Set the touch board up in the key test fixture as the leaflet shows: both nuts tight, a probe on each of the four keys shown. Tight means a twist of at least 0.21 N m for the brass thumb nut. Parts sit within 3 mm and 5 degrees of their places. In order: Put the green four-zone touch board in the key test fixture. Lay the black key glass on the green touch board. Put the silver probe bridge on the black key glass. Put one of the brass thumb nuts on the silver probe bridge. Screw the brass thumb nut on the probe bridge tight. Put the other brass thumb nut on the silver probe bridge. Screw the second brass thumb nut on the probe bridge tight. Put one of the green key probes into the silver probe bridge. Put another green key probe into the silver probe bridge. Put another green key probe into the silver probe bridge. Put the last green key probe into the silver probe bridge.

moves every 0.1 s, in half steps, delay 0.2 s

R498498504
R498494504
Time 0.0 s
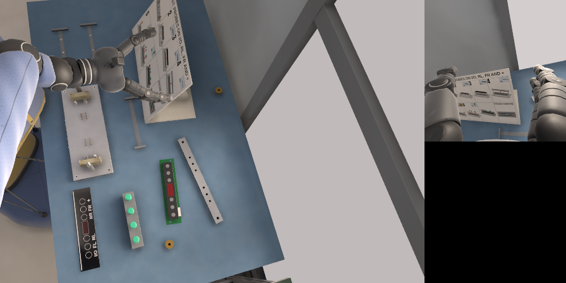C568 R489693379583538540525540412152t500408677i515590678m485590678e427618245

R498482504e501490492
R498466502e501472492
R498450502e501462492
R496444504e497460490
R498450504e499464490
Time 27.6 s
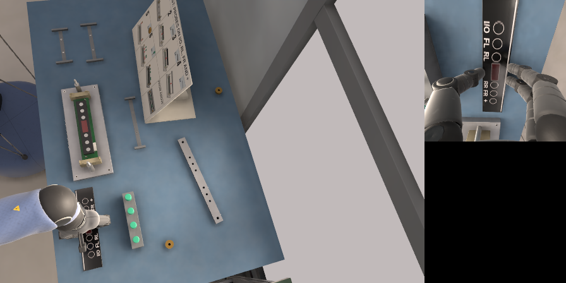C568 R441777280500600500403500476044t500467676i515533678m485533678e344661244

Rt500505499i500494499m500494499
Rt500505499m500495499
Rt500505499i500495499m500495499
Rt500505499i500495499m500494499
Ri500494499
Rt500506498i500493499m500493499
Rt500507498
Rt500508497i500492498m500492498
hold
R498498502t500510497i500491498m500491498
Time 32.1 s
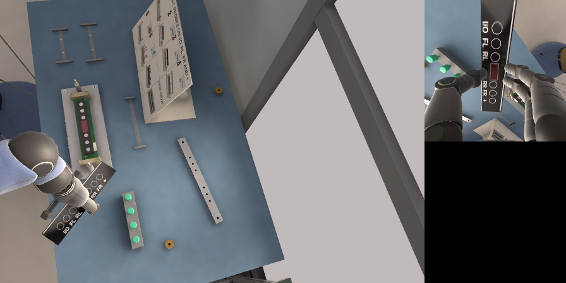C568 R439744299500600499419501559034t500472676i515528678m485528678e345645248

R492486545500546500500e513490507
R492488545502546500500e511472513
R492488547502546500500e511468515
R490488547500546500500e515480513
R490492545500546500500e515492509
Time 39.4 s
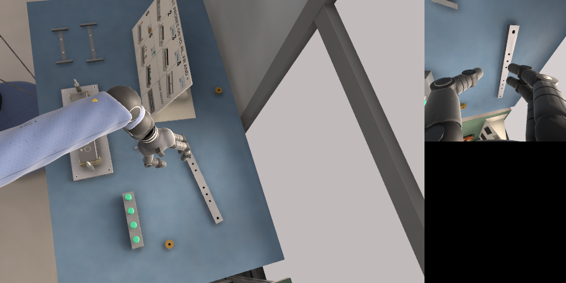C568 R510758332533594493586473542051t500462677i515535679m485536678e397643280

R566504476505500534500
R562506480505500528500
R553508483504500522500
R543510488501500514500e563530590
R529510491499500506500
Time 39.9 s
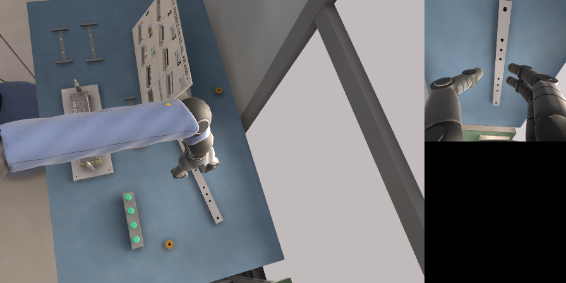C568 R527760326504600500590497543051t500462677i515535679m485536678e418648305

R514510495498500502500
R504504498
R500500502
hold
R498498502
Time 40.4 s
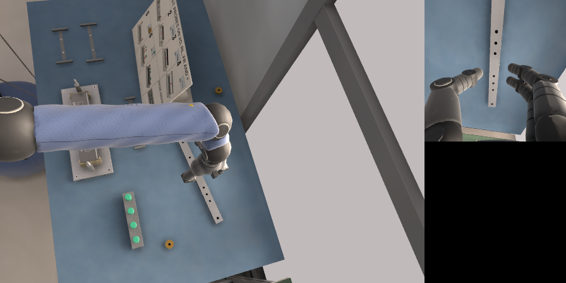C568 R532763324500600500590500543051t500462677i515535679m485536678e424650313

hold
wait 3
R496496500
hold
hold
hold
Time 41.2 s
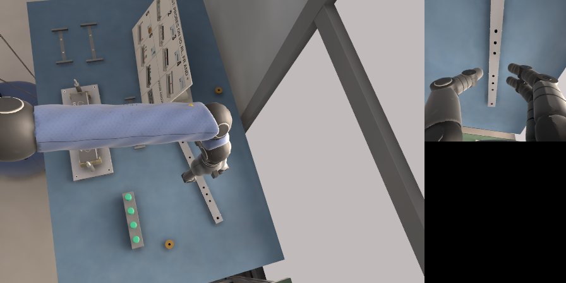C568 R532763324500600500590500543051t500462677i515535679m485536678e423650312

R496508502t500502499i500498499
R494520503t500507499i500494499m500496500
R492538503500498500500t500502499i500498499m500499500
R492548501t500506499i500495499m500495499
R494548501t500499501i500501501m500499501
R498536502500500500500t500499501i500501501m500499501
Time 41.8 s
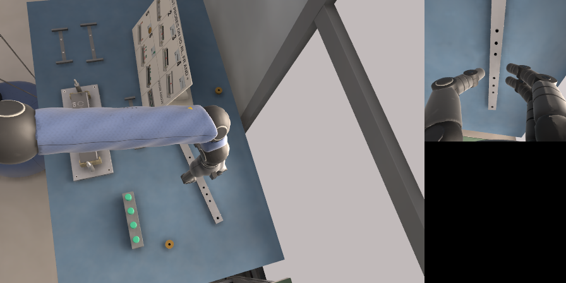C568 R531769324500600500590500544044t500467676i515532678m485534678e424655311

R496524502
R496510502
hold
R498498502
hold
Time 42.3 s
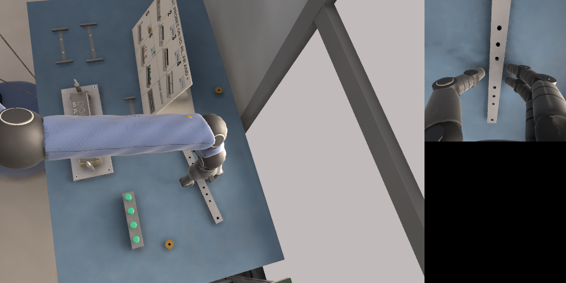C568 R531777324500600500590500544043t500466677i515532678m485532678e425659311

hold
Rm500501500
hold
Rt500505500i500495500m500495500
hold
Rt500505500i500495500m500495500
Rt500505500i500495500m500495500
Rt500505500i500495500m500495500
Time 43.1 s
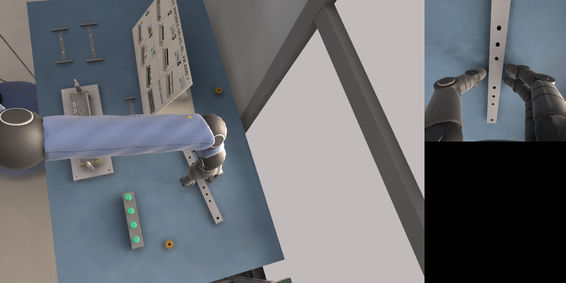C568 R531777324500600500590500544035t500471677i515528678m485528678e425659311

Rt500505500i500495500m500495500
Rt500505500i500495500m500495500
Rt500504499i500497499m500497499
Rt500512495i500490496m500490496
Rt500521491i500484494m500484494
R496492502t500523490i500482493m500482493
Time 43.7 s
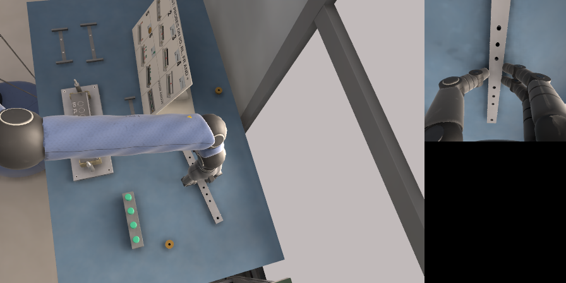C568 R531777324500600500590500544024t500476677i515523678m485523678e425659311

R496478502t500523490i500481493m500481493
R488464503e498482502
R474452504
R450448507
R424452507500502500500
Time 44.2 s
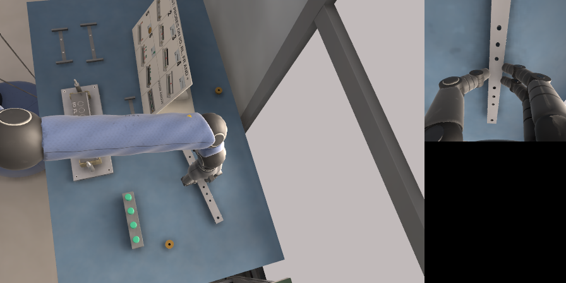C568 R529774324500600500590500544022t500478676i515522678m485522678e422654309

R404456509e445468429
R393462512502504502500e439474426
R385466515502506502500e435478426
R383468515500508502500e435484430
R383468521500506502500e438488438
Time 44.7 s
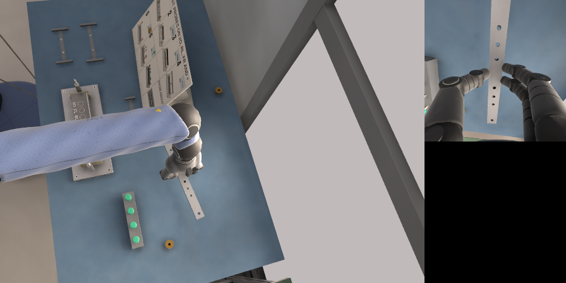C568 R507763326501600500591499541022t500478676i515522678m485522678e405645288

R384470527500506504500e441488445
R385470535502508504500e445490453
R389468541502508504500e450492459
R390468549500506502500e457494466
R395470558500506502500e468494477
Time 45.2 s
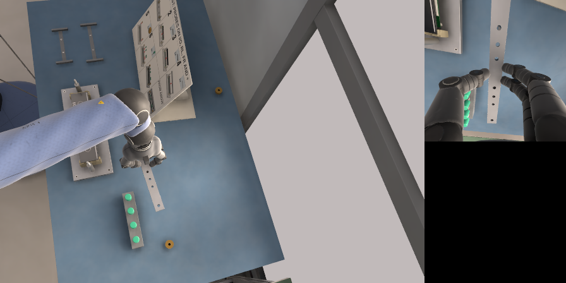C568 R477756333501600500594499535022t500478676i515522678m485522678e387640273

R400470566500506504500e479492486
R402470572500506504500e485490491
R407472575500506504500e492488497
R409472577502506502500e496486504
R415476574e499470514
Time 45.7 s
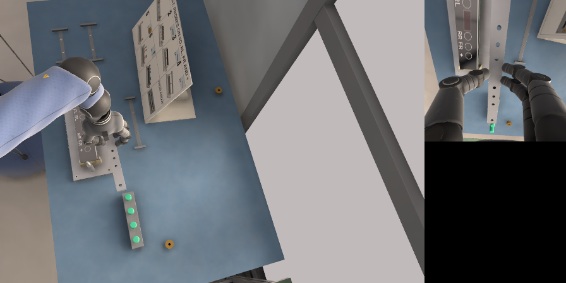C568 R450749349501600500595499530022t500478676i515522678m485522678e381637269

R424482568500504502500e504458524
R439490556e506466522
R452498543e507486513
R467504529502500504500e506502503
R481508516
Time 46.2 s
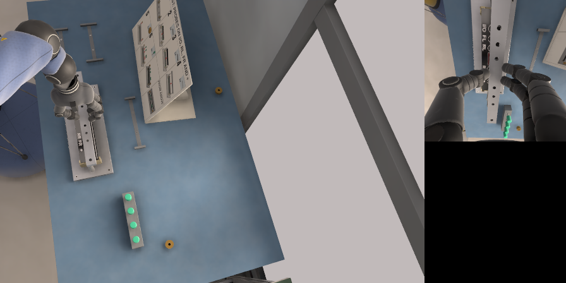C568 R431746365501600499596499527022t500478676i515522678m485522678e383628275

R493506509
R496500504
hold
hold
hold
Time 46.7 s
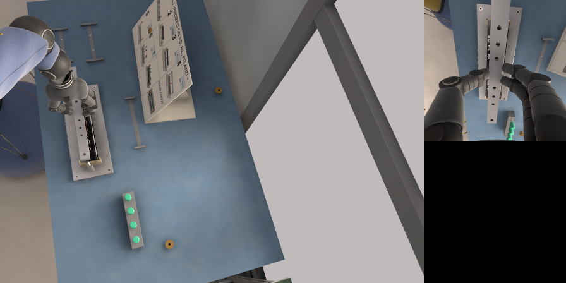C568 R427748368500600500596500527022t500478676i515522678m485522678e384629275

hold
hold
R500496504
hold
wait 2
R499500492
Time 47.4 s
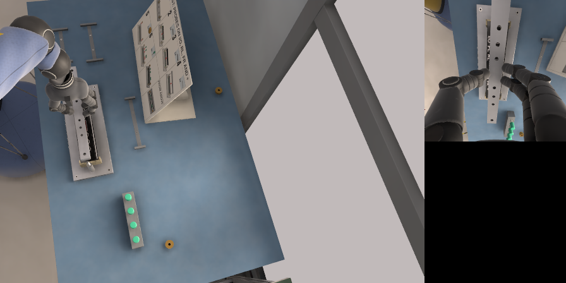C568 R428748368500600500596500527022t500478676i515522678m485522678e384629275

R502504484
R504510482498500500500
R503512486
R501512494
R500510498
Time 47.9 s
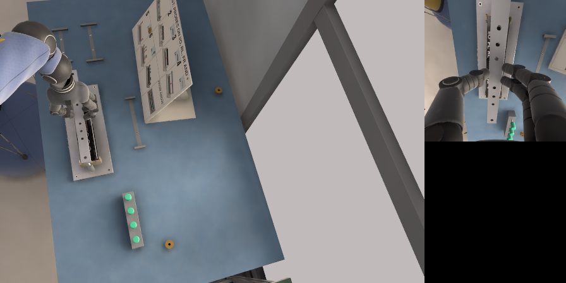C568 R429750365500600500596501527022t500478676i515522678m485522678e383631273

R498508502500500498500
R496506502
R496502502
R498498502
hold
